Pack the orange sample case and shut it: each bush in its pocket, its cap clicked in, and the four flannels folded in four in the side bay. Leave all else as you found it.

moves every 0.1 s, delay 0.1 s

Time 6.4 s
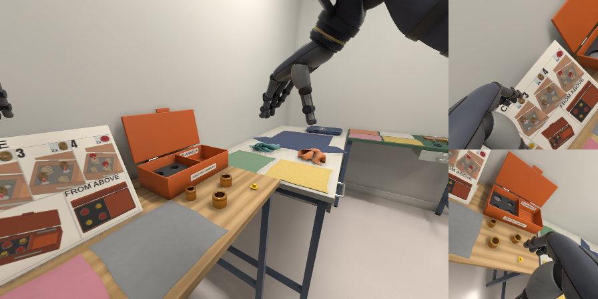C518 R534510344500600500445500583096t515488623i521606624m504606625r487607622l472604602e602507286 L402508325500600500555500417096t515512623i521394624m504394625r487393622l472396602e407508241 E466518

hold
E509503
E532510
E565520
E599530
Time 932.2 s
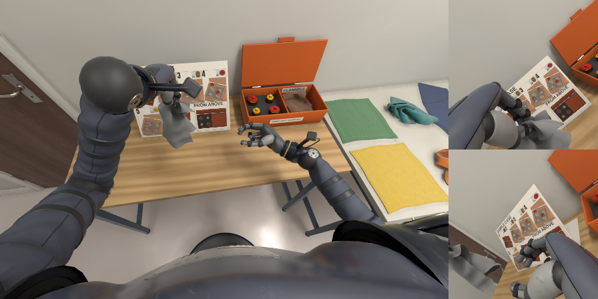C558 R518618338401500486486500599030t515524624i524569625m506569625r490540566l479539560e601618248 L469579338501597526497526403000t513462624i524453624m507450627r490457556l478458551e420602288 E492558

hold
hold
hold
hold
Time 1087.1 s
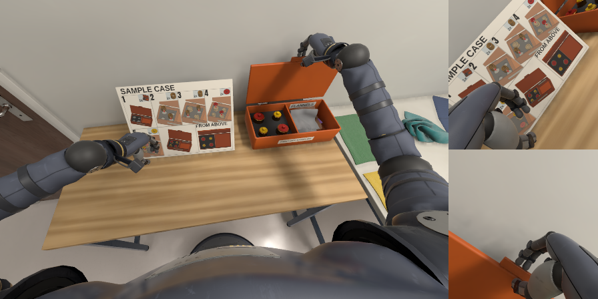C558 R574592407493585553489447584020t515529624i524564625m506564625r490540566l478539560e608594292 L438630326503600508470509405030t515476624i524431625m506431625r490459566l479460559e369577246 E492558

R500502500
hold
R500502500m499499500
R501502496501500500500i500499500
R501502491502500500500
R502502489502500500500
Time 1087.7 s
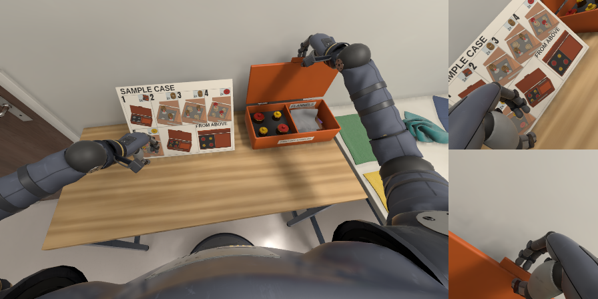C558 R575592406493584554489446583020t515529624i524564625m506564625r490540566l478539560e609595290 L438630326503600508470509405030t515476624i524431625m506431625r490459566l479460559e370577245 E492558

R503503488502500501500i500499500m500499500
R503503488503500501500i500500499
R502503488503500500500m501500501
R502504489503500500500
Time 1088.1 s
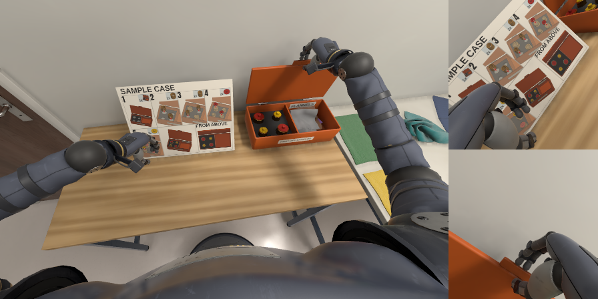C558 R575592401492582557489442581020t515529624i524564625m506564625r490540566l478539560e612597284 L438630326503600508470509405030t515476624i524431625m506431625r490459566l479460559e369577246 E492558

R502504490502500501500m501500500
R501503493i500501501
R500502498500500500500
hold
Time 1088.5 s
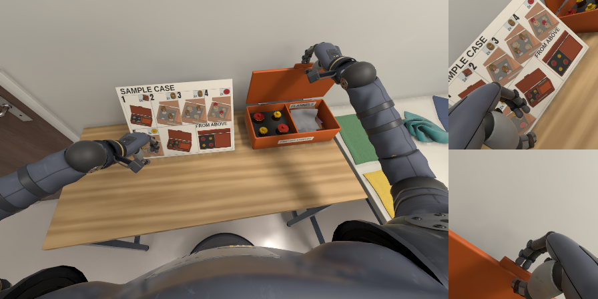C558 R576593397492580559489440579020t515529624i524564625m507565625r490540566l478539560e613598281 L438630326503600508470509405030t515476624i524431625m506431625r490459566l479460559e369577246 E492558

hold
R500500502t500496500i500504500m500504500
R500499503t500493500i500508500m499508500
R499498504i500509500m499509500
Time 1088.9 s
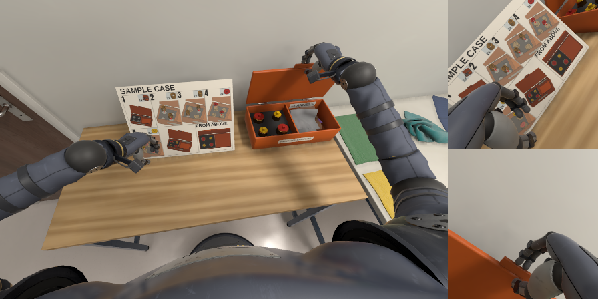C558 R576593397492580559489440579024t515527624i524566625m507566625r490540566l478539560e613598281 L438630326503600508470509405030t515476624i524431625m506431625r490459566l479460559e369577246 E492558

R499497504i500505500m500504500
Ri500501500
Ri500499500
Rm500499500
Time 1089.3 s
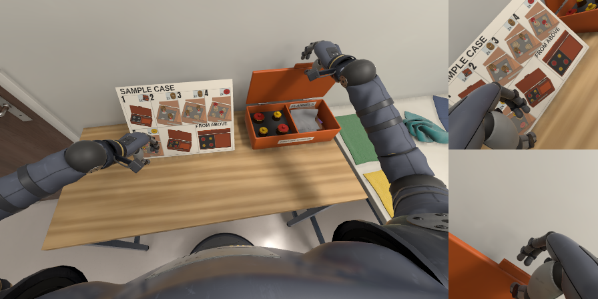C558 R576592398492580559489440579035t515522624i524572625m507572625r490540566l478539560e613598282 L438630326503600508470509405030t515476624i524431625m506431625r490459566l479460559e369577245 E492558

Ri500499500
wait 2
R499501505494500499500
R499501509487500498500
R499501511484500498500
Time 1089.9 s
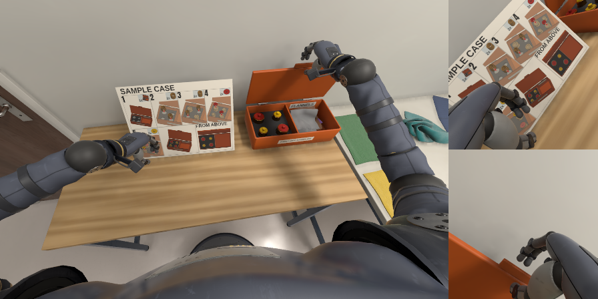C558 R575592400493583555489445583034t515522624i524571625m506571625r490540566l478539560e612595287 L438630326503600508470509405030t515476624i524431625m506431625r490459566l479460559e369577246 E492558

R498502510484500498500
R498501506490500499500
R500499502
hold
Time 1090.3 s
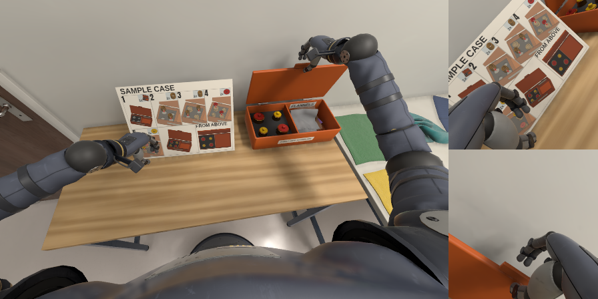C558 R575593402495592539488461591034t515522624i524571625m506571625r490540566l478539560e610590293 L438630326503600508470509405030t515476624i524431625m506431625r490459566l479460559e370577245 E492558

hold
R501501494t500504500i500496500m500496500
R501503488501500500500t500505500i500490500m500490500
R502504484503500500500t500505500i500495500m500495500
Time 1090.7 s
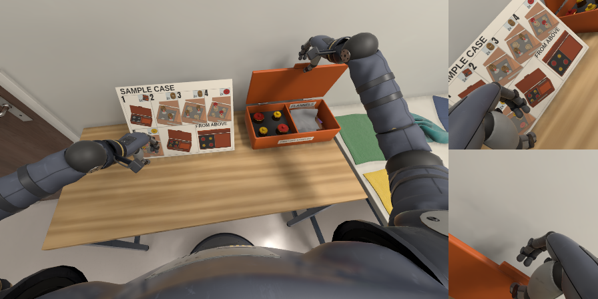C558 R575593401494592539488461591031t515524624i524570625m506570625r490540566l478539560e611591291 L438630326503600508470509405030t515476624i524431625m506431625r490459566l479460559e369577245 E492558

R503504482505499500500t500505500i500495500m500495500
R503505481505499501500t500504500i500497500m499500500
R503505482505500501500t500504500m499500500
R502506483505500501500t500503499m500498499
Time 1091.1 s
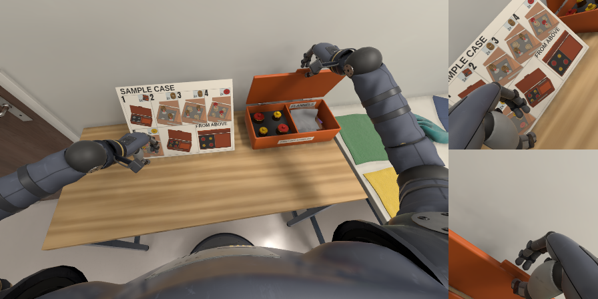C558 R576595393494589545488454588019t515529625i524563626m506564625r490540566l478539560e616593282 L438630326503600508470509405030t515476624i524431625m506431625r490459566l479460559e369577246 E492558

R502507483505500501500t501509498i499496499m500494499r500501498l501500498e510503476
R502508482506500501500t501514496i499493498m500491498r500500497l501500497e509504475
R502509482506500501500t501515495i499492497m500492497r500500497
R502509483505500501500t499496502i501503501m500503501r500500502l500500502
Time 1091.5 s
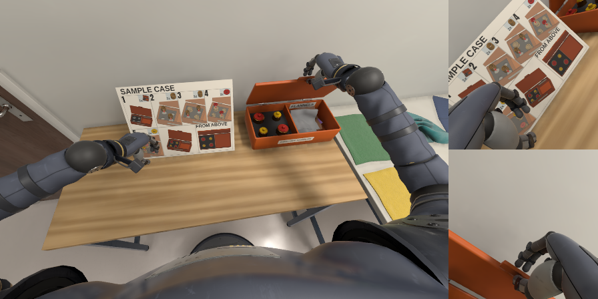C558 R577598386492585553488447584004t516538622i523557624m506558624r490540564l479539557e620596271 L438630326503600508470509405030t515476624i524431625m506431625r490459566l479460559e369577245 E492558

R502509484505500501500t499492502i501505501r500500502l500500502
R502510484505500500500t499491503i501505502m500505502
R502511485505500500500t500494501m500502500r500500501l500500501
R502512485506500501500i499500500
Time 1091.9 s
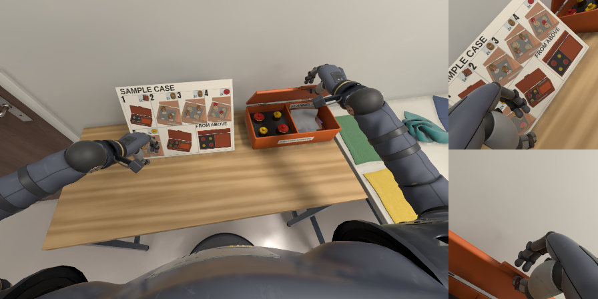C558 R578602379492580559489441580017t515530625i524562626m506562625r490540565l479539559e620600261 L438630326503600508470509405030t515476624i524431625m506431625r490459566l479460559e369577245 E492558

R503513486506500501500i499499499m500499500
R502512487505500501500t500501499
R501509490504500500500t500503500
R500506494
